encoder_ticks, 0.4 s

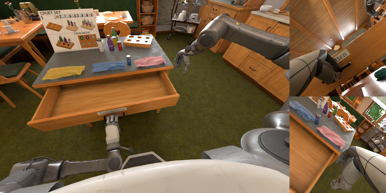R joints 58 80 -45 106 -103 72 -146, 588 -313 887, -11 -1 -99, 99 13 -11, 55, tips 13 15 134, 25 87 135, 7 87 135, -11 87 132. L joints 19 39 -92 115 -78 -97 104, 417 119 691, 86 5 -50, -50 -2 -86, 0, tips 18 -48 132, 24 -60 135, 6 -58 135, -12 -63 131. Torso joints 561. Base. Camera 130 -14 1253, 61 -10 -79, -17 -99 0
2710,2954,1530,3258,878,2864,389,55,13,15,134,25,87,135,7,87,135,-11,87,132,2263,2495,1002,3357,1161,942,3233,0,18,-48,132,24,-60,135,6,-58,135,-12,-63,131,561,0,0,2048

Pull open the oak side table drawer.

2710,2954,1531,3258,879,2864,389,56,13,15,135,24,88,135,7,87,135,-11,87,132,2251,2493,1006,3361,1148,942,3227,0,18,-47,132,23,-60,135,6,-59,135,-13,-63,131,561,0,0,2048
